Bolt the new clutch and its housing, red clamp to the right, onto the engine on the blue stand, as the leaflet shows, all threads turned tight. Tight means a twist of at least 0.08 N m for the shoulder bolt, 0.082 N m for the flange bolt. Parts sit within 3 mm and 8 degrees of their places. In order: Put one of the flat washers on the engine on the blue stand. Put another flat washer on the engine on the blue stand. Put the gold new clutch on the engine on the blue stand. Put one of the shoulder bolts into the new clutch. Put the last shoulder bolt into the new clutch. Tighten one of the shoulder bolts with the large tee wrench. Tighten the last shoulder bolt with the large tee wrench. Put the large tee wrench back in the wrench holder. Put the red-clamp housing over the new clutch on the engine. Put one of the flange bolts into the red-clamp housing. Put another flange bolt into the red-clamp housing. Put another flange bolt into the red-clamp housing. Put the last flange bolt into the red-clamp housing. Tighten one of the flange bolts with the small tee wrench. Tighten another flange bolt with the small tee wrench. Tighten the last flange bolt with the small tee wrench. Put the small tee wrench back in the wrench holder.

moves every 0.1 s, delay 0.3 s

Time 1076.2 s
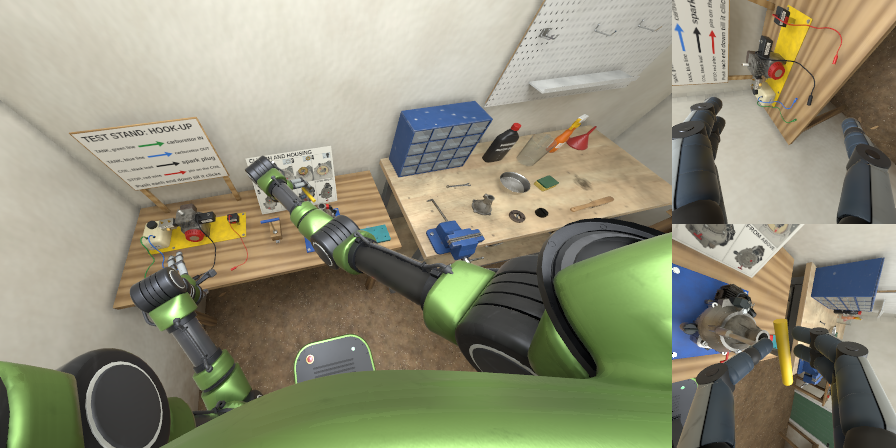C558 R468673397563561548549421536024t500478645i512518646m488519647e499619313 L383671310453565560539576449126t500575645i512426647m488426647e451655222 E488558

R496493495
R493488493
R493484492500499500500
R495477493500497500500t500499500
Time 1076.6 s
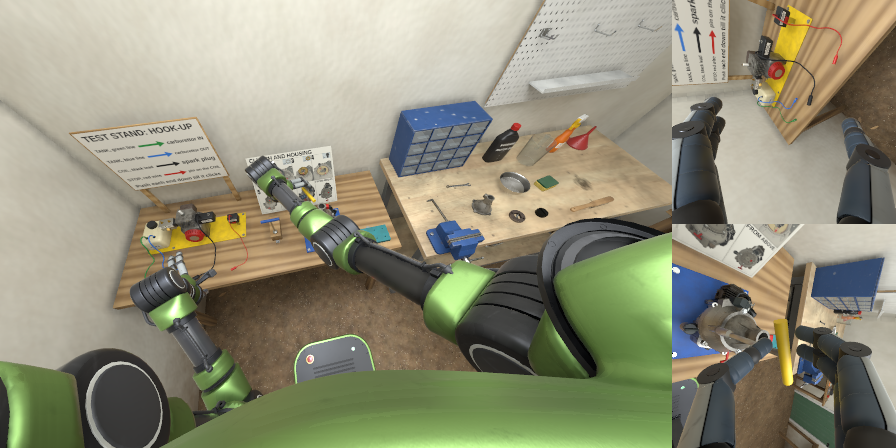C558 R467672397563561547549421536026t500478646i512521646m488521647e499619312 L383671310453565560539576449126t500575645i512426647m488426647e451655222 E488558

R498471494500493499500
R501471494501487499500
R503476492501478499500
R505485490501466499500
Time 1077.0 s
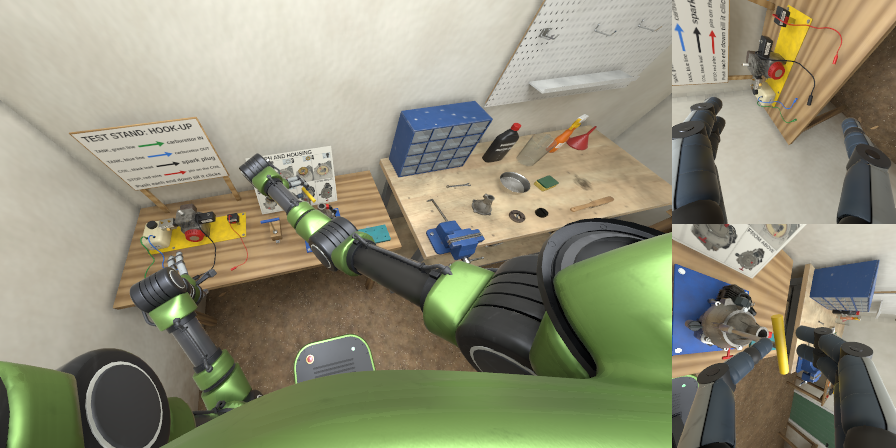C558 R465668395563561548549421537026t500478646i512521646m488521647e498619311 L383671310453565560539576449126t500575645i512426647m488426647e452655222 E488558

R508493488501454499500
R512498487501444499500
R515499487501438499500
R517499490501435500500
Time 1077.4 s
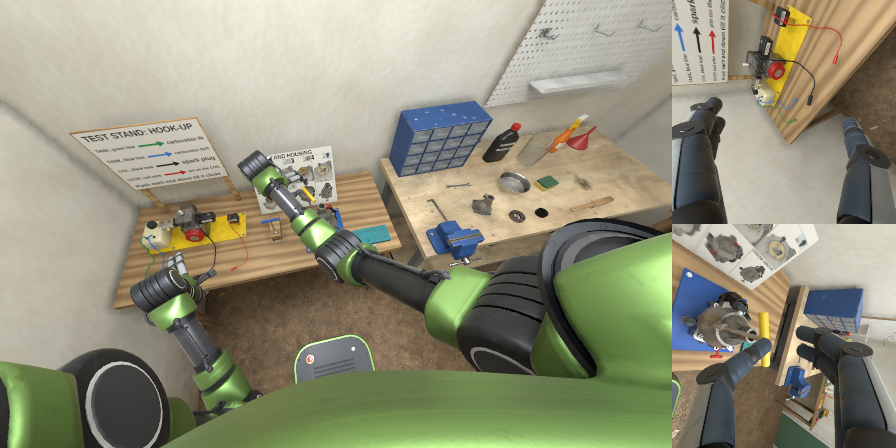C558 R464660393550560562539420546027t500478646i512521646m488521647e503628305 L383671310453565560539576449126t500575645i512426647m488426647e452655222 E488558

R518499493501434500500
R518500496501434500500
R518500499501434500500
R517499502501433500500
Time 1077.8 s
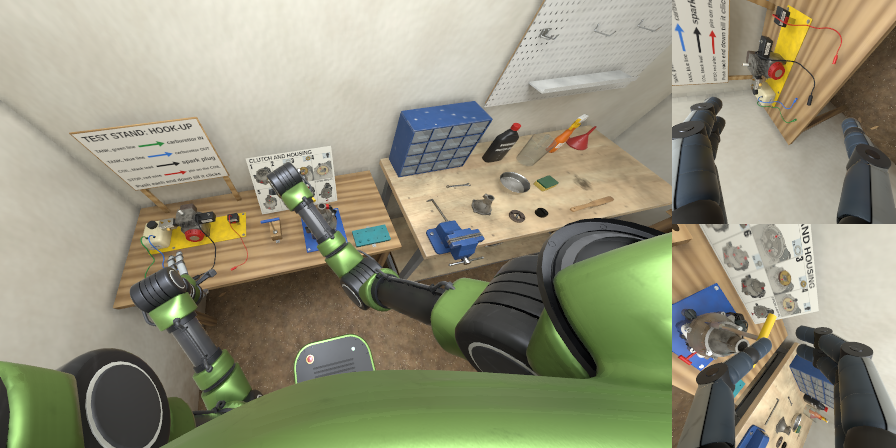C558 R467659390499560580500420560027t500477646i512521646m488521647e519643294 L383671310453565561539576449126t500575645i512426647m488426647e451655223 E488558

R516499505501433500500
R515499508501433500500
R514499511501433500500
R511498513500434500500
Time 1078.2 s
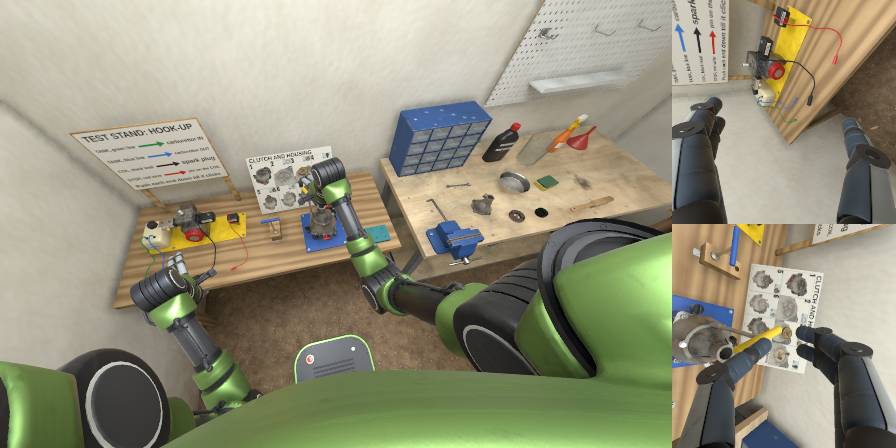C558 R471659389443559557459420542027t500477646i512521646m488521647e531647294 L383671311453565560539576449126t500575645i512426647m488426647e451655223 E488558

R508499514500436500500
R505503512500445500500
R503508509500457500500
R502515504501472500500
